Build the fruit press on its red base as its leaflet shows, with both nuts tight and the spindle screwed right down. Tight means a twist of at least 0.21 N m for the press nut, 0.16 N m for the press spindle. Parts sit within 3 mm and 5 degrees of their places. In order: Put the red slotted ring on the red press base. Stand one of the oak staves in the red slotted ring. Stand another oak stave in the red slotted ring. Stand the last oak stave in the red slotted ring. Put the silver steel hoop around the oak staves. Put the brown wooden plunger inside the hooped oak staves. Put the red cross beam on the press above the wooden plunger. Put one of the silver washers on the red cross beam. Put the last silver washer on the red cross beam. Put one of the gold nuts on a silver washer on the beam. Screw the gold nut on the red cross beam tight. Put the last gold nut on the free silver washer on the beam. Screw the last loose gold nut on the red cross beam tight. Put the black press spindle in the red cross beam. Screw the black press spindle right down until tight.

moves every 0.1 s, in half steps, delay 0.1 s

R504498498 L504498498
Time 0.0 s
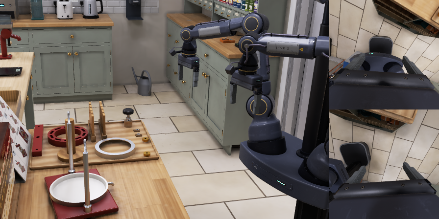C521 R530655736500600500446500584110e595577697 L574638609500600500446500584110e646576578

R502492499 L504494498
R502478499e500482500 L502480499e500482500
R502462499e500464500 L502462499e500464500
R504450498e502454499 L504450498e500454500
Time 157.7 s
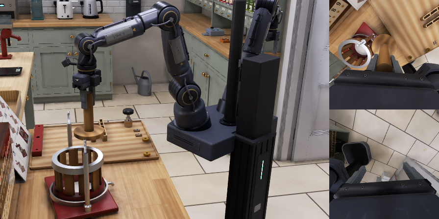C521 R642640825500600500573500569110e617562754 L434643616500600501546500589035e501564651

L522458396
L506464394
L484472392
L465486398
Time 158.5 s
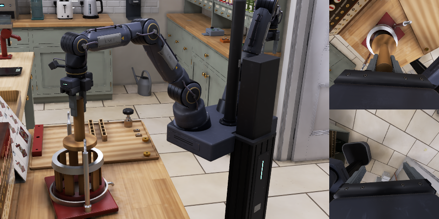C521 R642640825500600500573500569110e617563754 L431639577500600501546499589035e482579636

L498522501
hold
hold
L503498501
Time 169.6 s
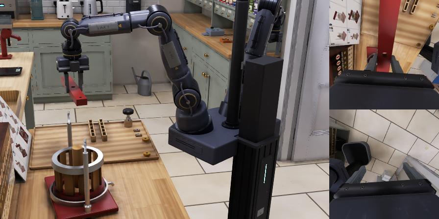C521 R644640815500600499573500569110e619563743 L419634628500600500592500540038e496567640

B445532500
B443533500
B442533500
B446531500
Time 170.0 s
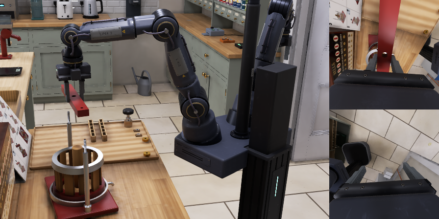C521 R650640789500600500573500569110e626563717 L425634602500600500592500540038e502567614

B452528500
L500494504 B459524500
B468519500
B478513500
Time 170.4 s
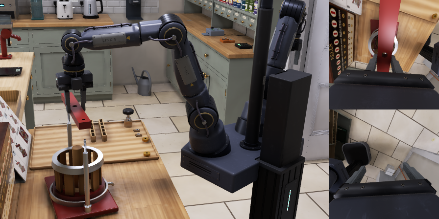C521 R656640765500600500573500569110e631563694 L430634579500600500592500540038e507567592

B490506500
hold
hold
hold
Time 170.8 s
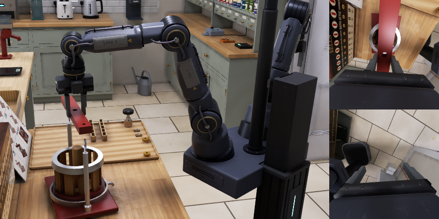C521 R658640759500600500573500569110e633563688 L432634572500600500592500540038e509567585

hold
hold
hold
hold
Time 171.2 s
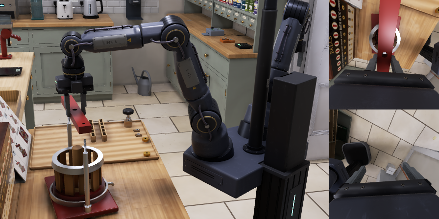C521 R657640759500600500573500569110e633563688 L432634573500600500592500540038e508567585

L503498501
L501502502
L501516502
L503524501
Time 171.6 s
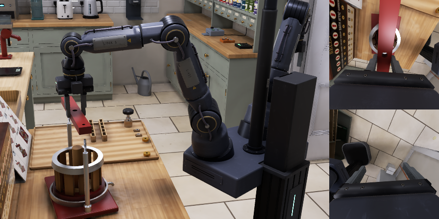C521 R657640759500600500573500569110e633563688 L431635573500600500592500540038e508567585

L504518500
hold
L502494499
hold
hold
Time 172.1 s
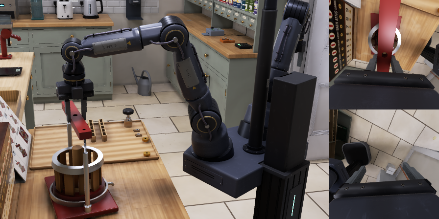C521 R657640759500600500573500569110e633563688 L432639573500600500592500540038e508568585

L503500501
L503504501
L503506501
L504506498
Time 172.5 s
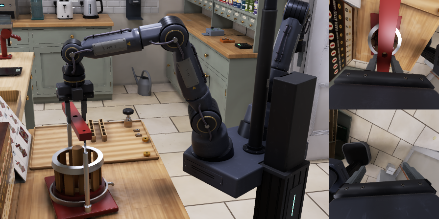C521 R657640759500600500573500569110e633563688 L432641573500600500592500540038e508568585

L504506498
L502506499
L503506501
L503506501
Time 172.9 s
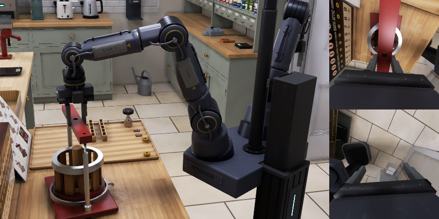C521 R657640759500600500573500569110e633563688 L432643573500600500592500540038e507568585

L502506499
L502506499
L502506499
L502506499
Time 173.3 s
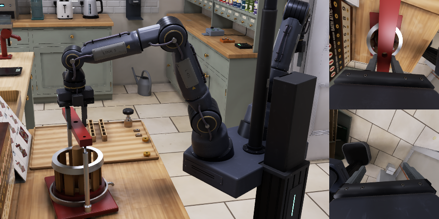C521 R657640759500600500573500569110e633563688 L432646573500600500592500540038e507568585

L502506499
L504506500
L504506500
L502506499
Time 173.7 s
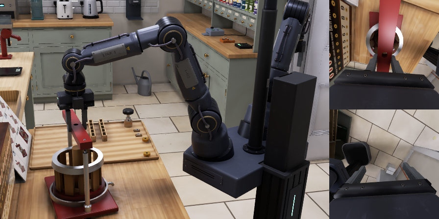C521 R657640759500600500573500569110e633563688 L432648573500600500592500540038e506568585

L502506499
L502506499
L502506499
L502506499
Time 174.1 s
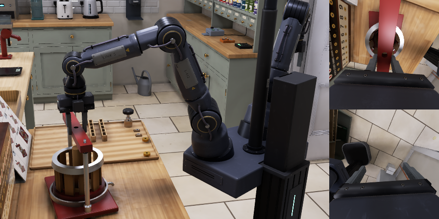C521 R657640759500600500573500569110e633563688 L432651573500600500592500540038e506569585

L502506499
L502506499
L503504501
L503500501
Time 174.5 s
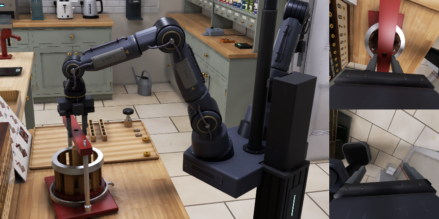C521 R657640759500600500573500569110e633563688 L432653573500600500592500540038e505569585

hold
hold
L502494499
hold
hold
hold
L502498499500500500517
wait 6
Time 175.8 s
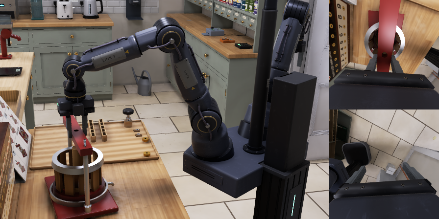C521 R658640759500600500573500569110e633563688 L432653573500600500592500540038e505569585

hold
hold
hold
L502496499
L502472499
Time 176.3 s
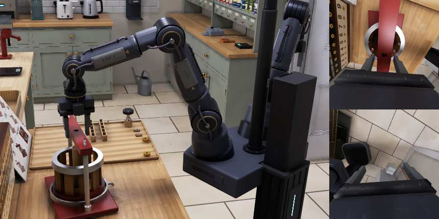C521 R658640759500600500573500569110e633563688 L432653573500600500592500540055e505569585

L501448508
L505450543
L509466581
L513484605500502500500
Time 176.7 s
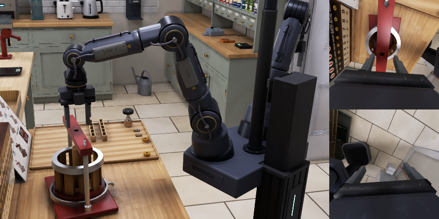C521 R658640759500600500573500569110e633563688 L432645579500600500592500540055e508568585

L512496614500504500500
L513504618500504500500
L515508617500504500500
L518512614
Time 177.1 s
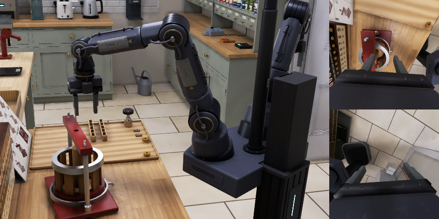C521 R658640759500600500573500569110e633563688 L435644603500600500593500538055e510567587

L517516612500504500500
L519518611502504499500
L522522612502504499467
L522526608500504500500
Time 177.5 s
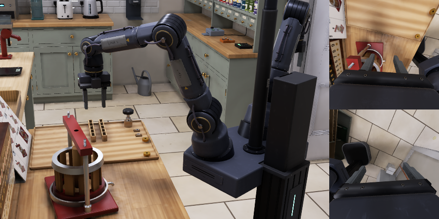C521 R658640759500600500573500569110e633563688 L439648627500600500593500536055e506568590

L524530607500504500500
L526534606503504501500
L527538603503504501500
L530542600502504499500
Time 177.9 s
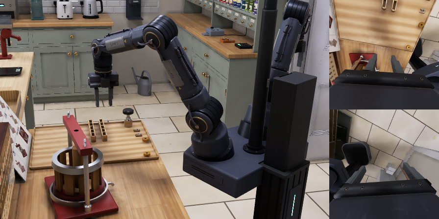C521 R658640759500600500573500569110e633563688 L444655650500600500594500533033e498570597

L530544600500504500500
L532550599500506500500
L533554597
L536556593503504501500
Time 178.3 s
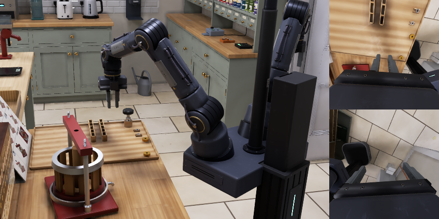C521 R658640759500600500573500569110e633563688 L450665671500600499595500530022e491575609

L534558590503504501500
L536562589e473540571
L537564586500504500500
L537568586
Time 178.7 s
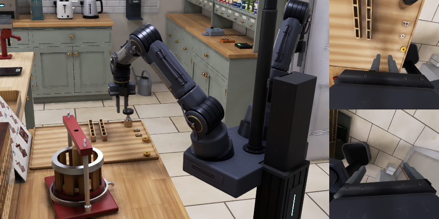C521 R658640759500600500573500569110e633563688 L458678690500600500596500528022e485582624

L538568582503504501500
L537568580503504501500
L536566578
L534566573500502500500
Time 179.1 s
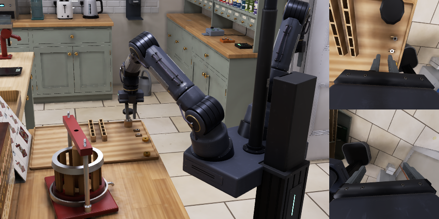C521 R658640759500600500573500569110e633563688 L466692708500600500597500525022e483592641

L530564563
L518554540
L509542516503502501500
L503524503
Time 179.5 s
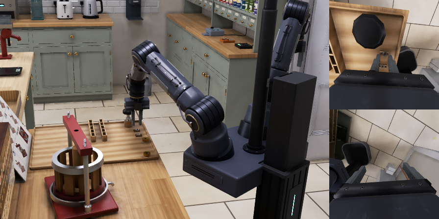C521 R658640760500600500573500569110e633563688 L471705719500600499597500524022e484603654

hold
hold
L498498496
hold
hold
